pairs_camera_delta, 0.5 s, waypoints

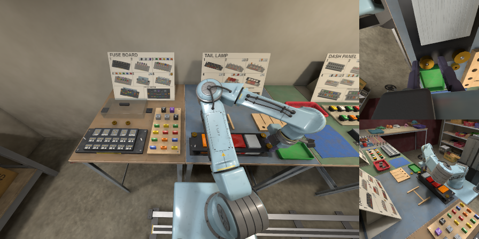R 410 130 551, -1 65 76, 1 -76 65, 35. Base. Camera 575, 0 -66 -76

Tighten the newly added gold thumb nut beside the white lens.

position x=+14 y=-5 z=+5 rotation rx=+0.1 ry=-41.0 rz=-47.6 | base forward=+0 left=+0 turn_left=+0.0
